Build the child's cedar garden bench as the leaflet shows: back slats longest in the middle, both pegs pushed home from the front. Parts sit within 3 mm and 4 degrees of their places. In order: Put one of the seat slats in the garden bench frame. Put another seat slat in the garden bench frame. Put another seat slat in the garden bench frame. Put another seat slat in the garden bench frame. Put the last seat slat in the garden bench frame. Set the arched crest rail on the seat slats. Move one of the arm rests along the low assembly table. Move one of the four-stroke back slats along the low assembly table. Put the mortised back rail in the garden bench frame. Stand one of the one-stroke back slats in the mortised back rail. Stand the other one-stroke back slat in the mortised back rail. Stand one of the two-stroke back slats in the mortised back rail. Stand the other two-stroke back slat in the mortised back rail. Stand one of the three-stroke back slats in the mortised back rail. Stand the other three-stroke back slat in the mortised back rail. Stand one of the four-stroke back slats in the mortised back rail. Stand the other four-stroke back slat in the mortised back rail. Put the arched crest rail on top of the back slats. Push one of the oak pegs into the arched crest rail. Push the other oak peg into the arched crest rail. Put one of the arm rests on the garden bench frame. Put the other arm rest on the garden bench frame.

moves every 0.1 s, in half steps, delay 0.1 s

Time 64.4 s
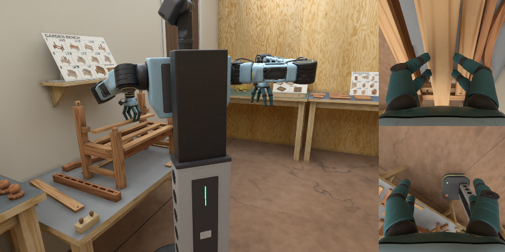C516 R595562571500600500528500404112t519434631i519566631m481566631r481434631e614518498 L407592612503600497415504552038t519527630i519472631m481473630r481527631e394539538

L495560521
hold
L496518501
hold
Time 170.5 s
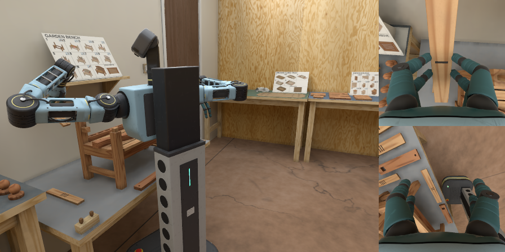C516 R515592634500600500568499427112t519434631i519566631m481566631r481434631e566548577 L329553531443578525542502591034t518524630i519474631m481474631r481524631e355542448

B438504447
B441504449
B448504455
B458503464
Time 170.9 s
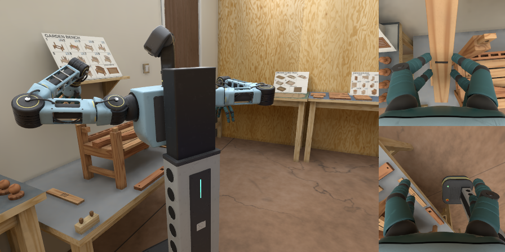C516 R551592602500600500555500416112t519434631i519566631m481566631r481434631e589548542 L351552531448578534556502583034t518524630i519474631m481474631r481524631e362541445

B472502476
B487501489
hold
hold
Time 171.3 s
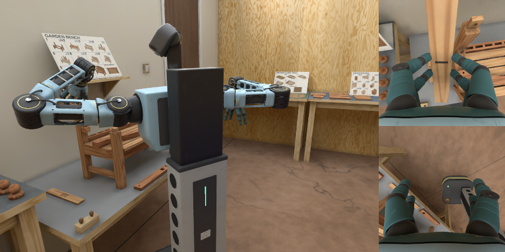C516 R563592588500600500550501413112t519434631i519566631m481566631r481434631e599548523 L358552529450578537561501579034t518524630i519474631m481474631r481524631e364541444

hold
hold
hold
hold
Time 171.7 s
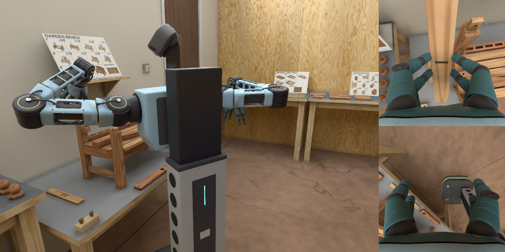C516 R562592589500600500550500413112t519434631i519566631m481566631r481434631e598548523 L357552530450578537561502579034t518524630i519474631m481474631r481524631e364542444

hold
hold
hold
hold
L506498518504502507500
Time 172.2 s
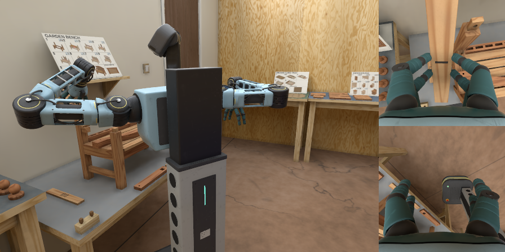C516 R562592589500600500550500413112t519434631i519566631m481566631r481434631e598548523 L357552530450578537561502579034t518524630i519474631m481474631r481524631e364542444

L511496540510502517500
L519496568516502528500
L526494592520504538500
L534496617525504545500
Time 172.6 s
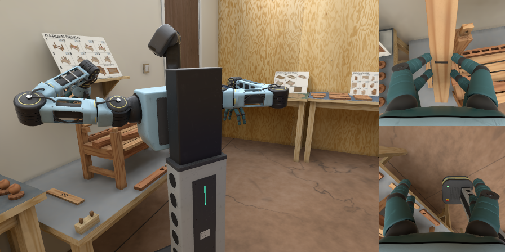C516 R562592589500600500550500413112t519434631i519566631m481566631r481434631e599548523 L359552536443572541561503579034t518524630i519474631m481474631r481524631e363540446

L543498635529504552500
L550504647533504553500e496448649
L557510653533502553500
L563516654534500549500
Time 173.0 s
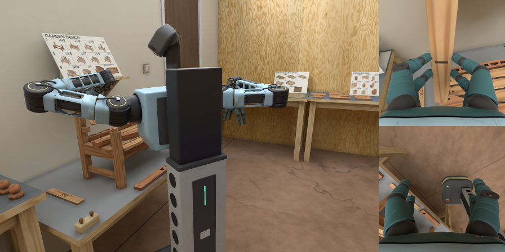C516 R562592589500600500550500413112t519434631i519566631m481566631r481434631e599548523 L364551557428549550560508579034t518524630i519474631m481474631r481524631e361532463

L567524653533496545500e550460692
L572534650532494538500e584450696
L575542647532490532500e617446694
L568548641531488528500e633470681
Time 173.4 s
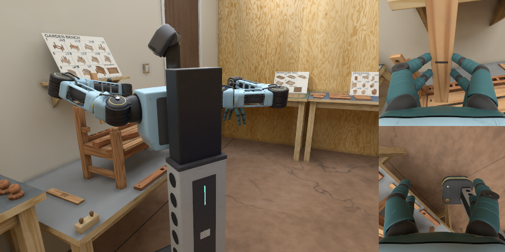C516 R562592590500600500550500413112t519434631i519566631m481566631r481434631e598548523 L374555581418523553556508583034t518524630i519474631m481474631r481524631e367526492

L557552636530486523500e637504663
L536554621524488520500e620530630
L512552606519492515500e594548598
L490546578514496509500e560548561
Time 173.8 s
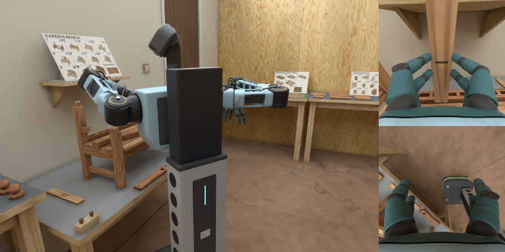C516 R562592590500600500550500413112t519434631i519566631m481566631r481434631e599548523 L382563602412505548548503588034t518524630i519474631m481474631r481524631e387523519

L475536554
L477522530
L484512515
L491504504
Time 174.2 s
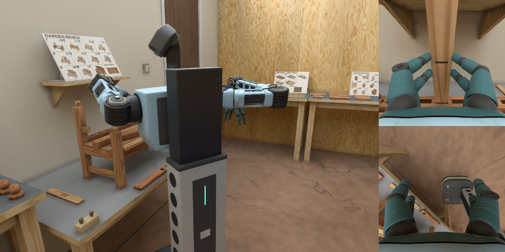C516 R562592590500600500550500413112t519434631i519566631m481566631r481434631e598548523 L379568611412500547547500588034t518524630i519474631m481474631r481524631e395530527

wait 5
L499498496
hold
L497498495
hold
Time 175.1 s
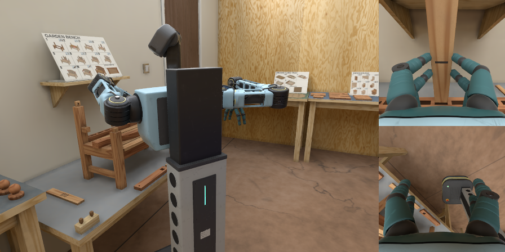C516 R562592590500600500550500413112t519434631i519566631m481566631r481434631e598548523 L378569611412500547547500588034t518524630i519474631m481474631r481524631e394531527

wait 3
L500502498500498500500
L500508498
L500512498
L499514498
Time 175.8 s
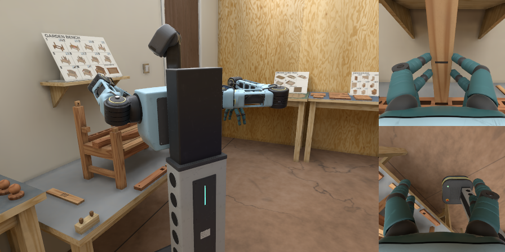C516 R562592589500600500550500413112t519434631i519566631m481566631r481434631e598548523 L378569611412500547547500588034t518524630i519474631m481474631r481524631e395531527

L499514498
L499514496
L499514496
L501514496
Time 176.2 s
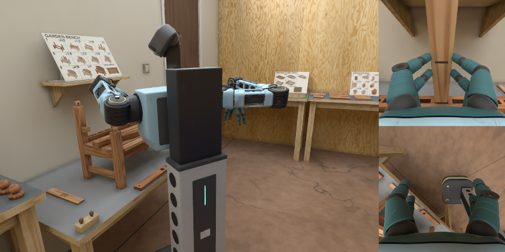C516 R562592590500600500550500413112t519434631i519566631m481566631r481434631e598548523 L378571611411500547547500589034t518524630i519474631m481474631r481524631e395532528

L500514498
L499516498t500481494r500469486
L499516498
L499516498
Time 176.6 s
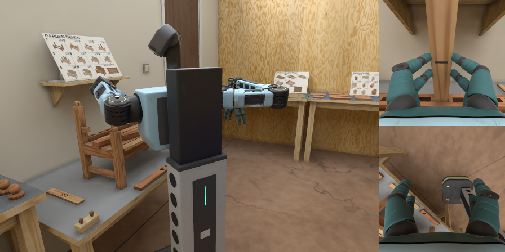C516 R562592590500600500550500413112t519434631i519566631m481566631r481434631e598548523 L378574611411500547547500589034t518524630i519474631m481474631r481524631e395534528

L499514496
L499514496
L499514496
L500514498
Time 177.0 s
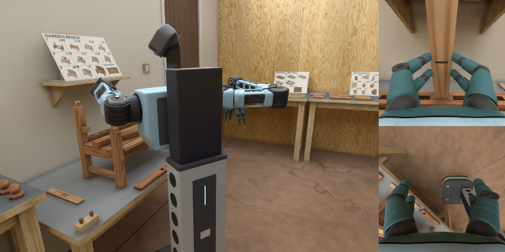C516 R562592590500600500550500413112t519434631i519566631m481566631r481434631e598548523 L378576611412500547547500588034t518524630i519474631m481475631r481524631e395535529

L500510498
hold
hold
L499502498
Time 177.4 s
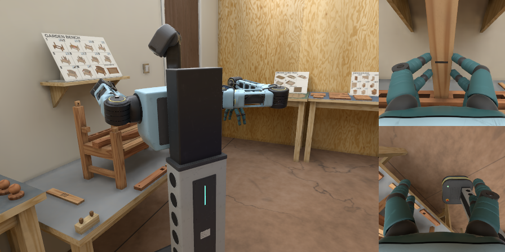C516 R562592589500600500550500413112t519434631i519566631m481566631r481434631e598548523 L378578611411500547547500589034t518524630i519474631m481474631r481524631e396537529

hold
hold
L499500498
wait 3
Rt500509500i500491500m500491500r500509500 Lt500488497i500520494m500520494r500480493
Rt500512500i500488500m500488500r500512500 Lt500498499i500504499m500503499r500497499
Rt500511500i500489500m500489500r500511500 Lt500502500i500498500m500498500r500502500
Rt500511499i500490499m500490499r500511499 Lt500504500i500496500m500496500r500504500
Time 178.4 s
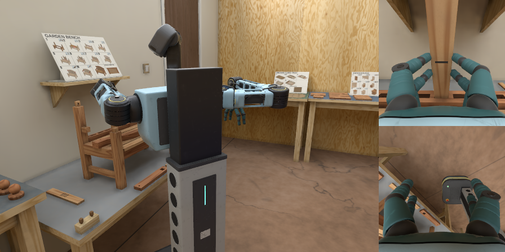C516 R562592589500600500550500413101t519442632i519559632m481559632r481441632e598548523 L378578611412500547547500588035t518525631i519474631m481474631r481525631e396537529

Rt500511500i500489500m500489500r500511500
Rt500511500i500489500m500489500r500511500
Rt500512500i500488500m500488500r500512500
Rt500505500i500489500m500489500r500511500 Lt500501500r500501500
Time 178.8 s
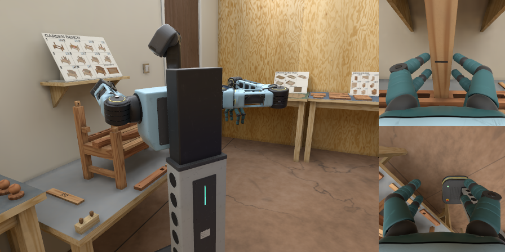C516 R562592590500600500550500413075t519455631i519547631m481547631r481454631e598548523 L378578611412500547547501588042t518528631i519470631m481470631r481528631e396537529

Rt500505500i500496500m500496500r500504500
Rt500503500i500496500m500496500r500504500 Lt500501500r500501500
Rt500508499i500491499m500491499r500509499
Rt500502500i500498500m500498500r500502500
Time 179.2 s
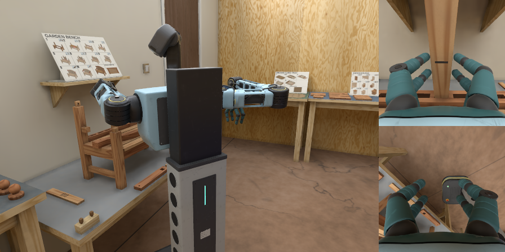C516 R562592589500600500550500413059t519463631i519538631m481538631r481462631e598548523 L378578611412500547547501588043t518529631i519470631m481470631r481529631e396537529

R494500507500506500500 L508498494
R483506529498518500500i500502500m500502500 L524500483
R466516558498534500500 L545498474
R451536589496550499500t500499500 L565496466500498498500
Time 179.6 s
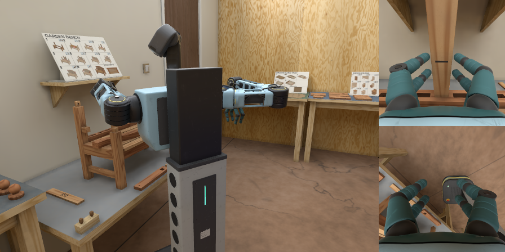C516 R561592591500600500548500412054t519465631i519535631m481535631r481465631e599548525 L379578611411500547547500589043t518529631i519470631m481470631r481529631e396536529

R437554611494564499500 L566476470500492492500e527472506
R430570623494572499500 L551438491497484477500e532454503
R427580629495576497500 L526410502501472461500e525448498
R425584628497576497500 L498412489507462452500
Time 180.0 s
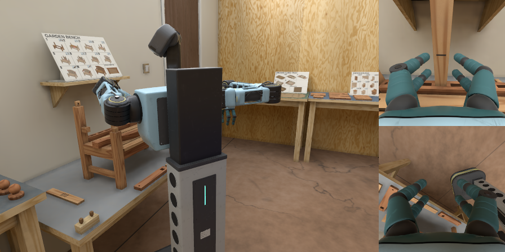C516 R553599606500600496520496402055t519464631i519535631m481536631r481464631e597546545 L388575607410504544544499590044t518529631i519470631m481470631r481529631e399533530

R425586628497576497500 L481440459516452450500e495470487
R426590624499576498500 L473474424524446456500e488468481
R432588616500574498500 L473502395530442460500e487460476
R443588594505566497500 L477520378532440466500e486452472
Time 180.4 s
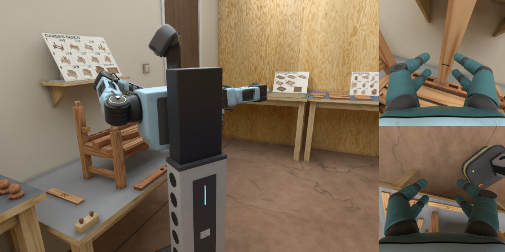C516 R542612626499600492480492402055t519464631i519535631m481536631r481464631e586549568 L387565603406525525522485596044t518530631i519470631m481470631r481530631e399527528

R458574566509552498500 L480534364534438469500e485446466
R475550537509534498500 L482542354535436471500e487440460
L482550348535436471500e474450453
L480552346536434469500e453468446
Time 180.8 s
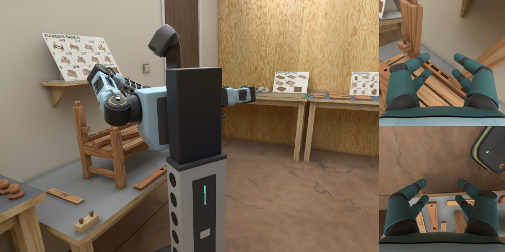C516 R535625639498600493451493413055t519464631i519535631m481536631r481464631e576553579 L384570583408539503489467594044t518530631i519470631m481470631r481530631e396518522

L478554345534434467500
L475554351533434465500
L470552362532438460500
L466544383527444453500
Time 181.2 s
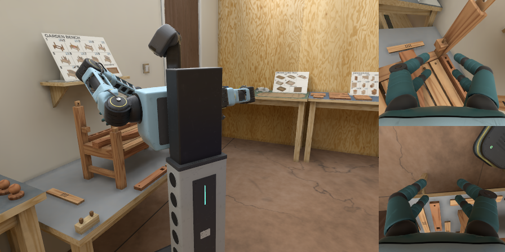C516 R534626640498600495449494414055t519464631i519535631m481536631r481464631e576553579 L381578560418555483454455576044t518530631i519470631m481470631r481530631e387514512

L458534406525450446500
L449518429522460441500
L442508431524462442500
L443504409528456451500
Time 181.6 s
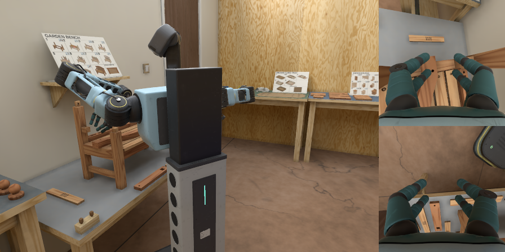C516 R534626640498600495449495414055t519464631i519535631m481536631r481464631e576553579 L376584544442577473425462554044t518530631i519470631m481470631r481530631e372517495

L449506375530448460500
L459510349532440470500
L467512334532436477500
L472516329531434481500
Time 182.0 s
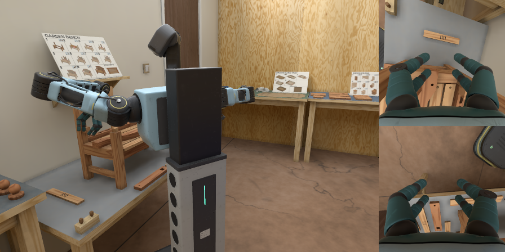C516 R534626640498600495449495414055t519464631i519535631m481536631r481464631e576553579 L368585528469592476407476528044t518530631i519470631m481470631r481530631e363526469

R500500498 L476518330529434482500e547676308
L477518333526436484500e580664322
L477518333524436485500e612628337
L475516332522436487500e633588350
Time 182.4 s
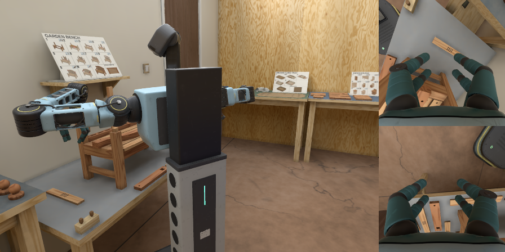C516 R534626640498600495449495414055t519464631i519535631m481536631r481464631e576553579 L364588504487598486401486491044t518530631i519470631m481470631r481530631e367551437

L475512340519440488500e639548372
L481510360517448490500e628520398
L484506392512460493500e604498424
L492504430507474496500e566490456
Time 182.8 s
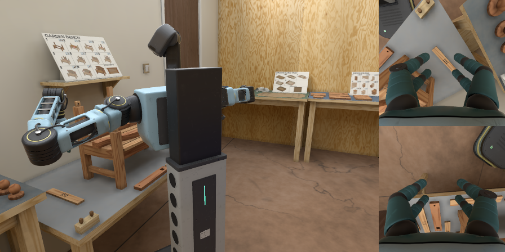C516 R534626639498600495449495414055t519464631i519535631m481536631r481464631e576553579 L360590480498600497408497460044t518530631i519470631m481470631r481530631e388563416

hold
L497500485
hold
hold
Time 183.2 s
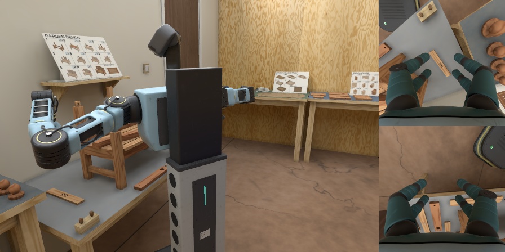C516 R534626640498600495449495414055t519464631i519535631m481536631r481464631e576554580 L359591472500600500413500450044t518530631i519470631m481470631r481530631e396562410

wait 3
R500498498 L502500500
hold
hold
L502500499
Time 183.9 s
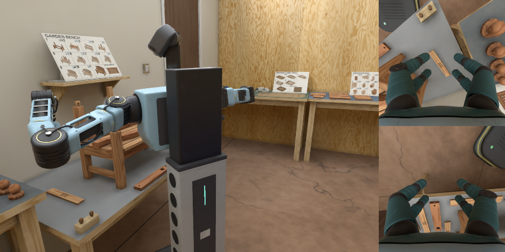C516 R534626640498600495449495414055t519464631i519535631m481536631r481464631e576554579 L359591472500600500414500450044t518530631i519470631m481470631r481530631e396562410

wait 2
B501499501
B505495507
B513489516
B522482525
